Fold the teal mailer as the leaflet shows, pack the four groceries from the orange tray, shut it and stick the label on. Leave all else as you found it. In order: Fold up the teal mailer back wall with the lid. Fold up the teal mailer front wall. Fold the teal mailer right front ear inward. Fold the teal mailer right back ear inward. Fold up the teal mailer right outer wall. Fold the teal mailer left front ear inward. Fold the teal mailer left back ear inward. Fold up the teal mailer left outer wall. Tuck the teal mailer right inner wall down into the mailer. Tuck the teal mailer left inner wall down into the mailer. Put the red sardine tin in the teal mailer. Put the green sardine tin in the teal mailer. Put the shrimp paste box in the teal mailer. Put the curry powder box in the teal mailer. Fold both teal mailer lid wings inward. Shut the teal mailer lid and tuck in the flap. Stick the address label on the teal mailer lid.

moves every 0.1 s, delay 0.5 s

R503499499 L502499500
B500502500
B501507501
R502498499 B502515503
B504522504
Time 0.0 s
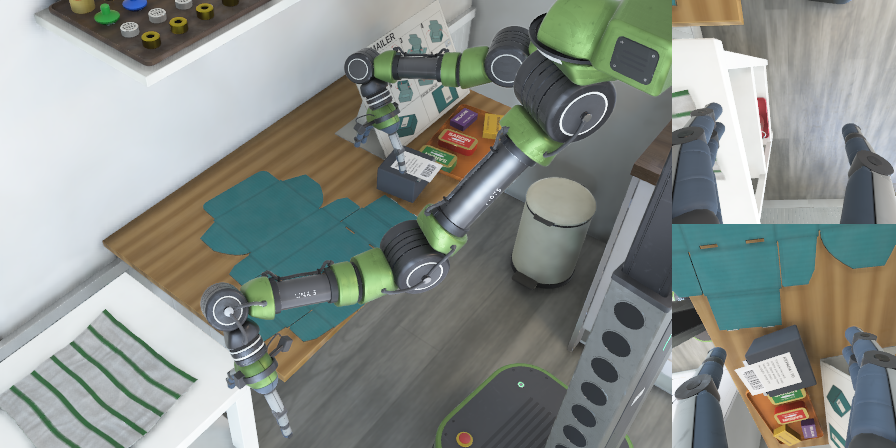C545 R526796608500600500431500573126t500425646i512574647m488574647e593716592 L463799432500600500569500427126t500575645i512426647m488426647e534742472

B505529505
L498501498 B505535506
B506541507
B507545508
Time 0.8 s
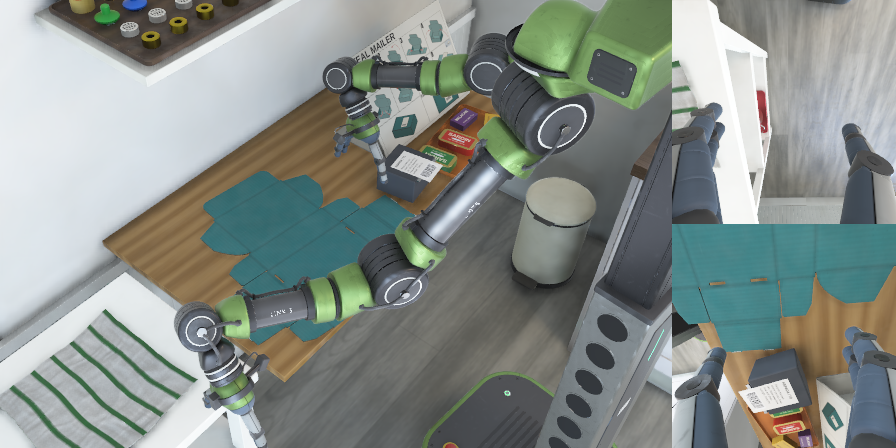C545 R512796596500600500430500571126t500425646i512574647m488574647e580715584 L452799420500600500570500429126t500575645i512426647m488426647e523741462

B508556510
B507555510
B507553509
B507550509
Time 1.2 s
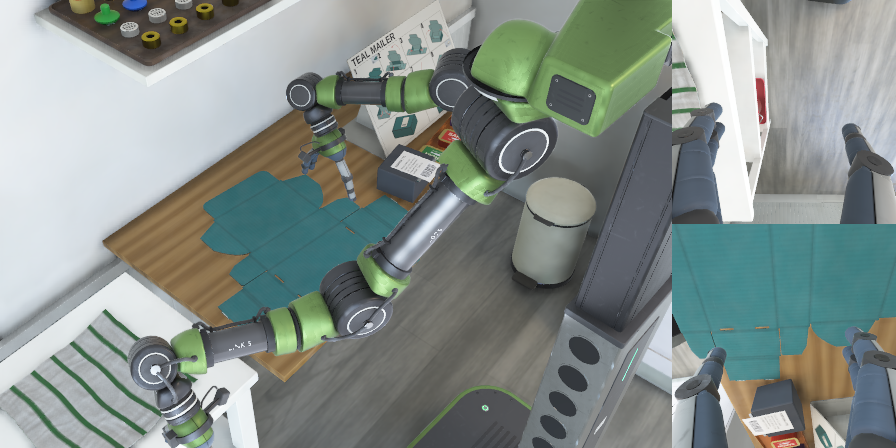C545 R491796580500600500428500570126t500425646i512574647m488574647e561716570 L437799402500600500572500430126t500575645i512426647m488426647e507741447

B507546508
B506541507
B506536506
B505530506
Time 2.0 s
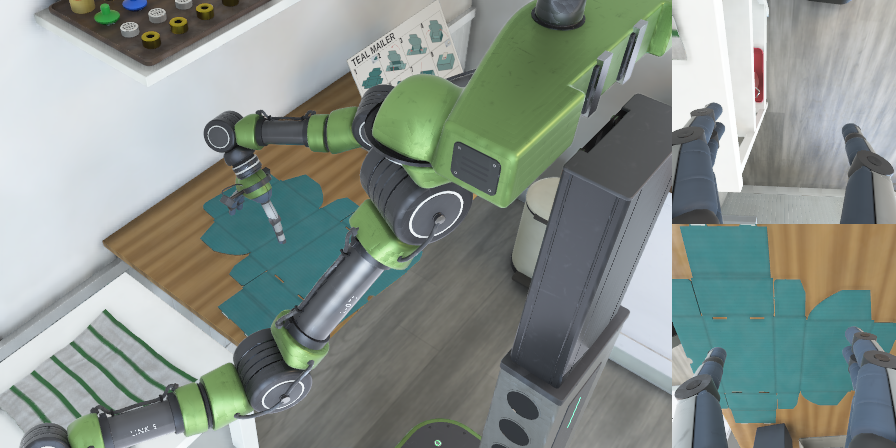C545 R452796546500600500425500566126t500425646i512574647m488574647e522716539 L407799365500600500575500434126t500575645i512426647m488426647e475742413

hold
hold
hold
hold
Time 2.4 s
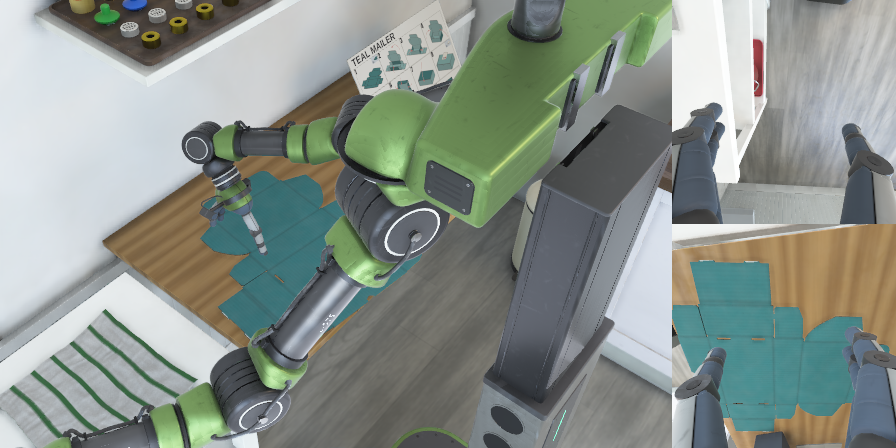C545 R443796538501600500424500565126t500425646i512574647m488574647e512716531 L401800356501600500576500435126t500575645i512426647m488426647e467742405

hold
hold
hold
hold
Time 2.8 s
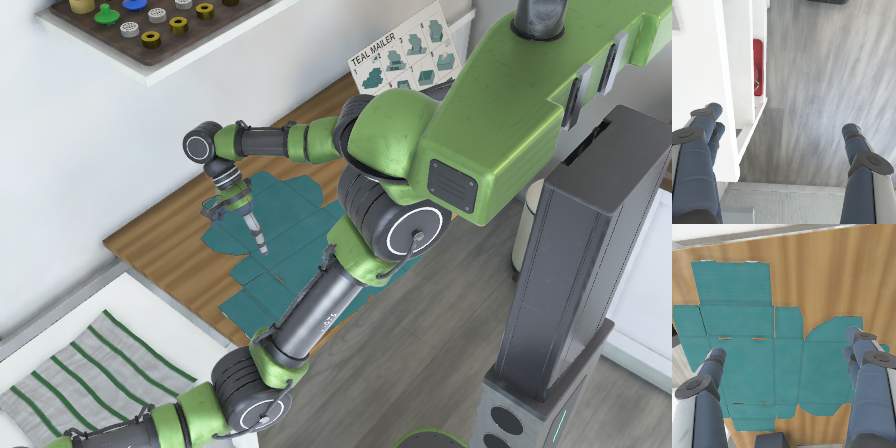C545 R444796538500600500424500565126t500425646i512574647m488574647e512716530 L401799357500600500576500435126t500575645i512426647m488426647e467742404

hold
Lt500503499i500497499m500497499
Lt500512494i500488494m500488494
Lt500521487i500479488m500479488
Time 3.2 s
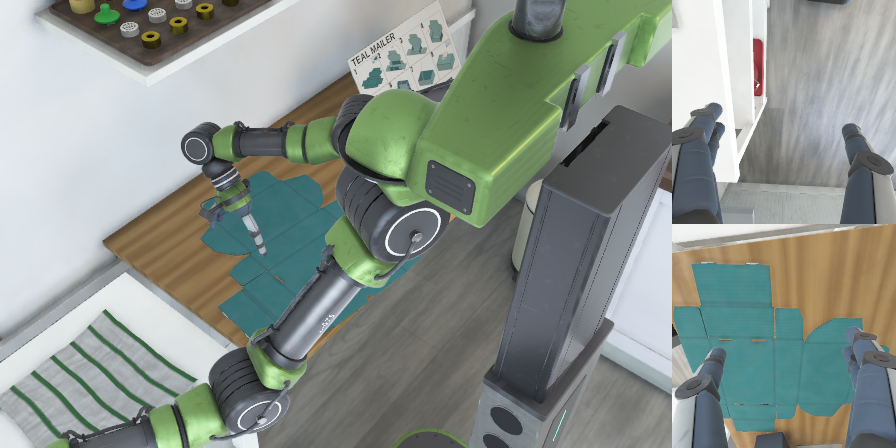C545 R443796537500600500424500565126t500425646i512574647m488574647e511716530 L401799356500600500576500435126t500575645i512426647m488426647e466741404

Lt500523483i500476484m500476484
Lt500518486i500482486m500482486
hold
Li500495496m500495496
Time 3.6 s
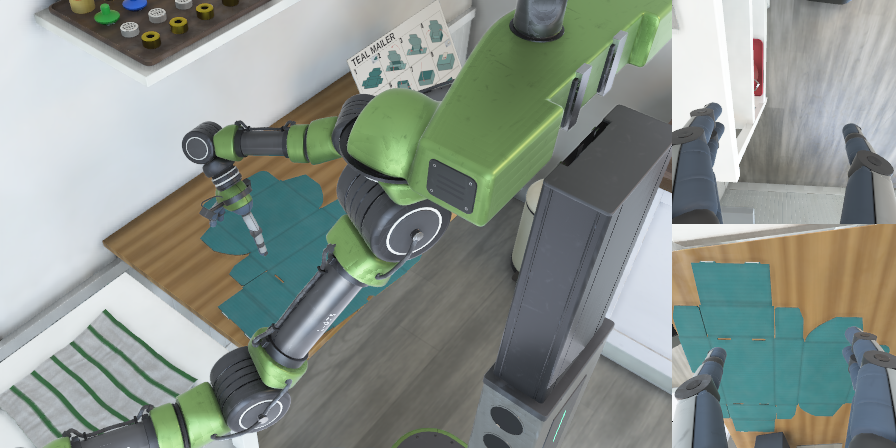C545 R444796538500600500424500565126t500425646i512574647m488574647e512716530 L401799357500600500576500435126t500577645i512425646m488425646e466742404

Lt500501499
hold
Rt500496498i500504498m500504498
Rt500488494i500513494m500513494
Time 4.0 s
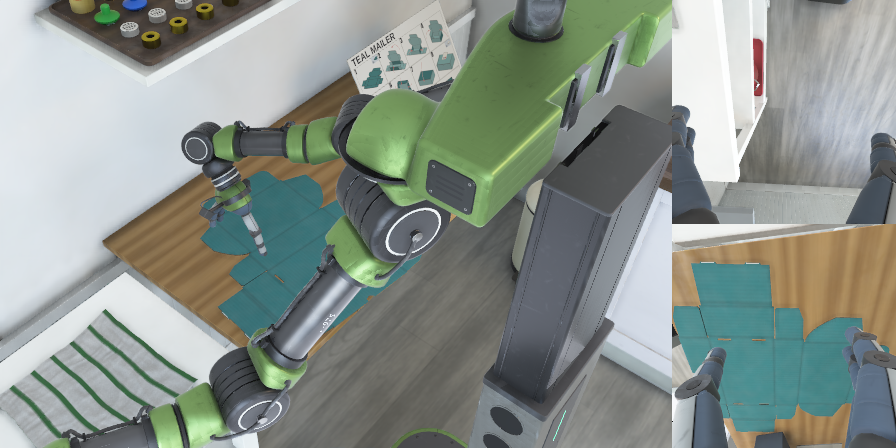C545 R444796538500600500424500565126t500425646i512574647m488574647e511716530 L401799356500600500576500435126t500601629i512401631m488401631e466742404

Rt500479487i500522487m500522487
Rt500477483i500524484m500524484
Rt500482487i500518487m500518487
Rt500490492
hold
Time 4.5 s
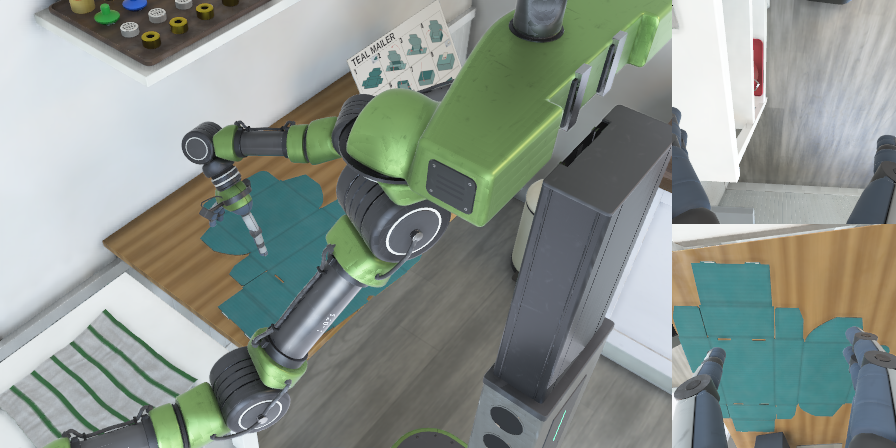C545 R444796538500600500424500565126t500423645i512575646m488575646e511716530 L401799356500600500576500435126t500603627i512397628m488397628e466742404

hold
R504499517498502503500t500503501i500497501m500497501 L504508523503496507500t500497502i500503502m500503502
R505498534496505505500t500512508i500488507m500488507 L506518547506492513500t500488509i500513508m500513508
R508498548494507508500t500512509i500487508m500487508 L510524566509489517500t500487509i500513508m500513508
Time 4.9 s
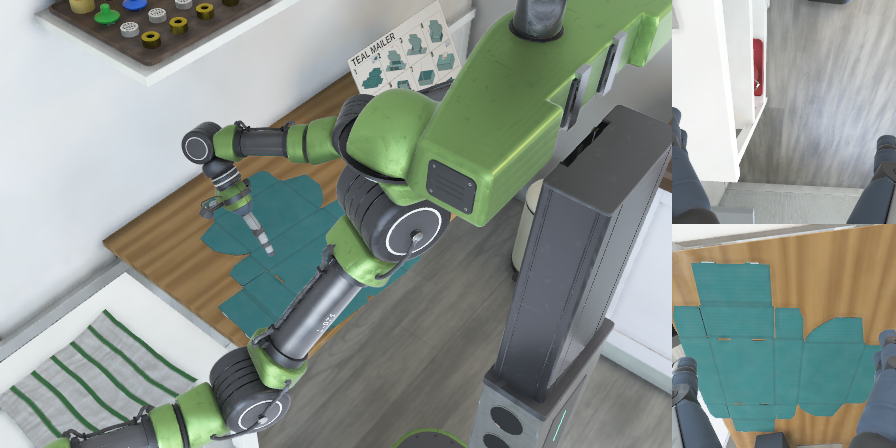C545 R444796538500600500424500565126t500399629i512600631m488600631e511716530 L401799356500600500576500435126t500603627i512397628m488397628e466742404

R510498552494507509500t500513509i500487508m500487508 L512523572509488517500t500488509i500512508m500512508
R511498553494508509500t500511507i500489507m500489507 L514522573510488516500t500491506i500511507m500511507
R510498551495509509500t500514509i500487508m500487508 L515520573511488515500t500487509i500513509m500513509
R510500550496511509500t500512507i500489507m500489507 L516517572511487513500t500486508i500513508m500513508
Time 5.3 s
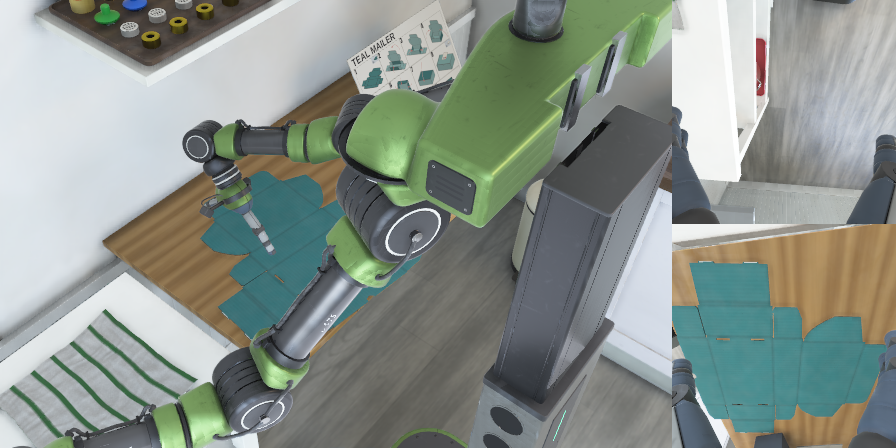C545 R444796540499600499425500566126t500399628i512600630m488600630e512716531 L401801360496600502578504437126t500601628i512399630m488399630e467742404

R510501549497513510500t500510506i500490506m500490506 L517513573512486511500t500487506i500512506m500512506
R512503547497516510500t500502501i500499500m500499500 L518509573512486509500t500491504
R514504544498519510500t500512504i500491503m500491503 L520505574513486507500t500498500i500503501m500503501
R517506538500521509500t500503500i500497501m500497501 L521502575513486505500t500492502i500505502m500505502
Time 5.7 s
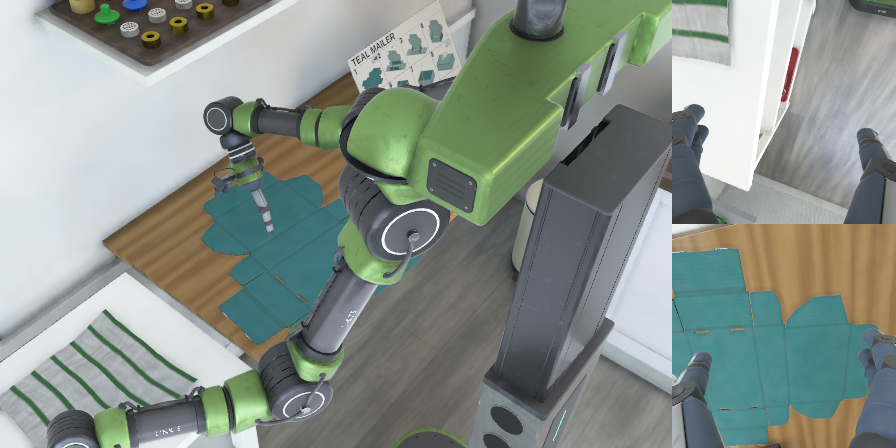C545 R446796558489599492431498572126t500414639i512585640m488585640e517719541 L404809385476597510583525450126t500587638i512414639m488414639e483753415

R518506531501522508500t500505502i500493503m500493503 L522499575513486503500t500483504i500512504m500512504
R520505524502522507500t500497499i500499501m500499501 L522497574513486500500t500501499i500501500m500501500
R521504520502522507500 L522495573514486499500t500506498
R523504517502522507500t500498499i500501499m500501499 L522493572514486498500
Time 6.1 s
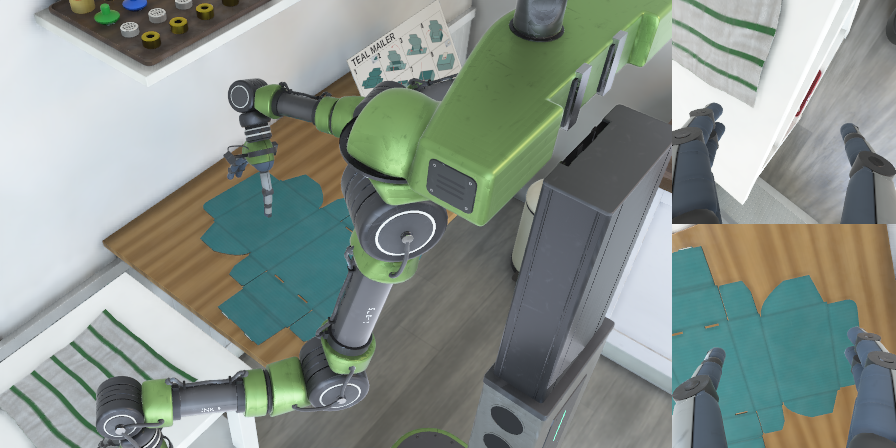C545 R448796574476597491444494583126t500424645i512576645m488576645e523721550 L409814410462591517585542468126t500573646i512427646m488427646e498758423

R525504515501522507500 L523492573514486497500
R527503513501522507500 L523490573514487496500
R528502510501522507500 L523490573514487495500
R530501508501522508500 L523489572515487494500
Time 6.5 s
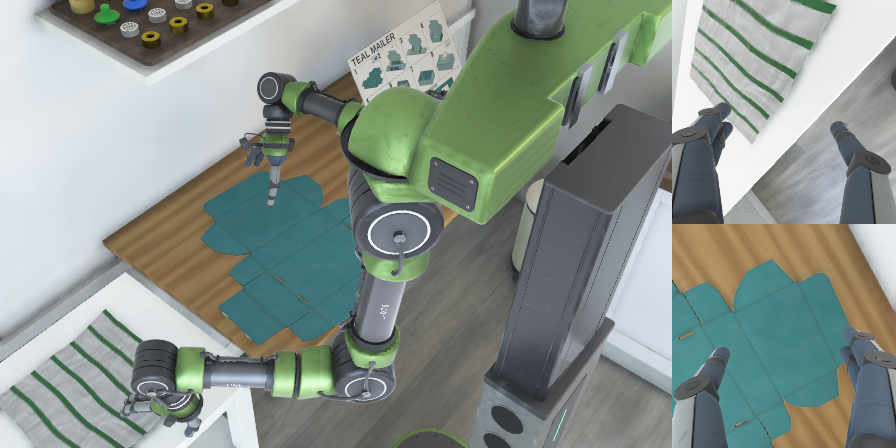C545 R454798585466594499467489594124t500429646i512570647m488570647e535732552 L416813435456587522587547489116t500565648i512433648m488433648e510760427

R531500506501522508500 L524488572515487494500
R533499504501522509500 L524487572515487494500
R534498502500522509500 L524486572515487493500
R536497500499522509500 L524486572515487493500
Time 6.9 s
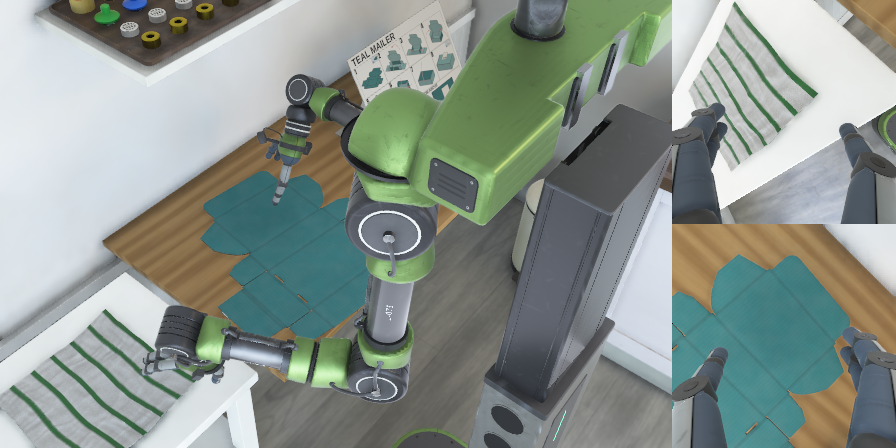C545 R462800591460591510494486599126t500427646i512571646m488571646e547743547 L423811460454585528589544511126t500572646i512429647m488429647e517761428

R537496499498521509500 L524485572515487492500
R538495498498521510500 L525484572515487492500
R538494497498521510500 L525484572515487491500
R538492495498521511500 L525483571515487491500
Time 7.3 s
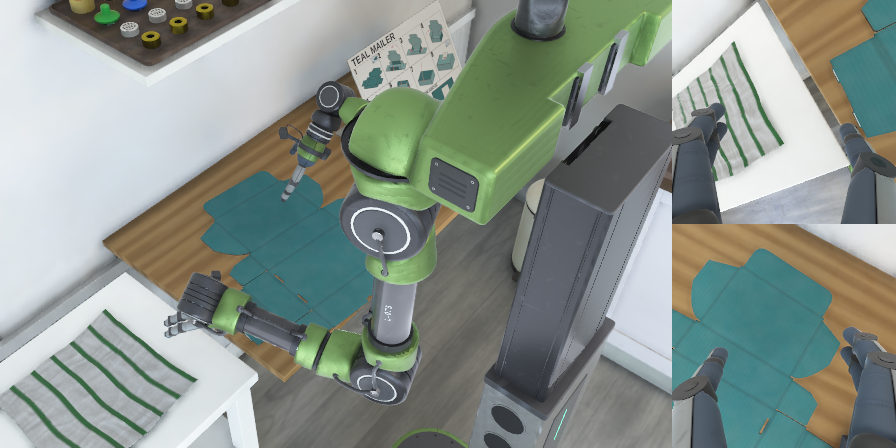C545 R472800594456587522521486597126t500427646i512571646m488571646e561752539 L431807485455583534588535532126t500572646i512429647m488429647e520761427

R538490493497520511500 L525483571515487491500
R539489491497520511500 L526483571515488490500
R538489491496519510500 L526484567514488491500
R528492493497514507500 L519489547511492493500
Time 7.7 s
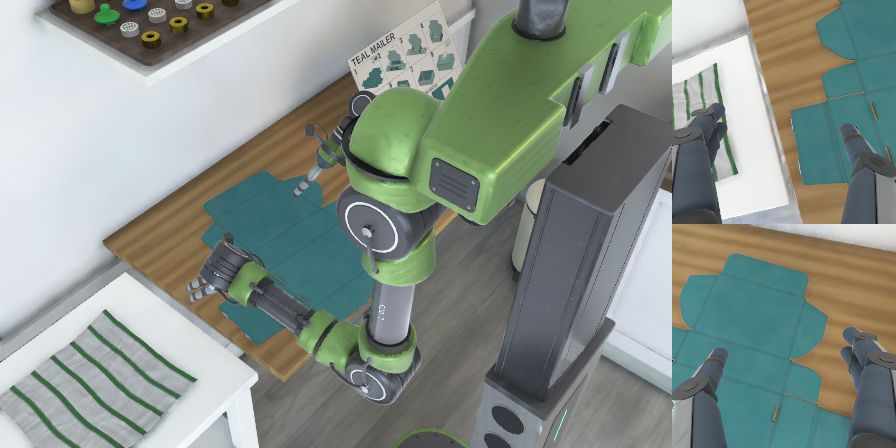C545 R484798594453583532546492588126t500427646i512571646m488571646e574758529 L439802510457581540584520550126t500572646i512429647m488429647e518761427

R515495496499507504500 L510494525
hold
hold
L499499500
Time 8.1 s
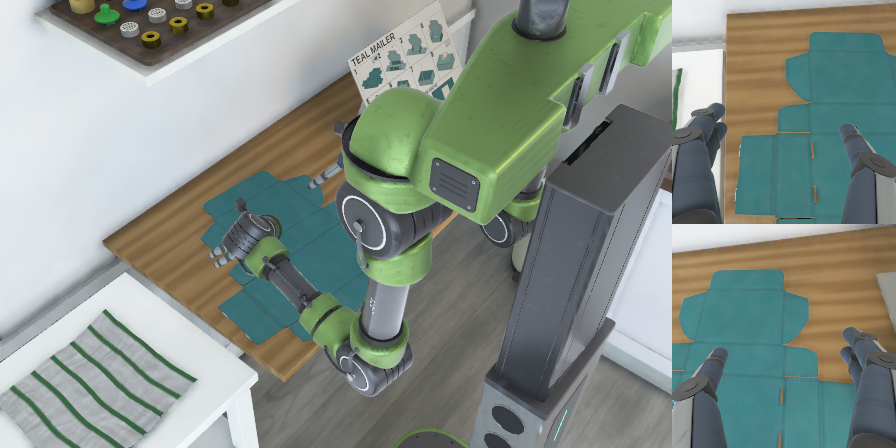C545 R497795592452578540566502575126t500427646i512571646m488571646e586760516 L448797534459578547576501565126t500572646i512429647m488429647e515760431

hold
hold
hold
R501499499 L501498499
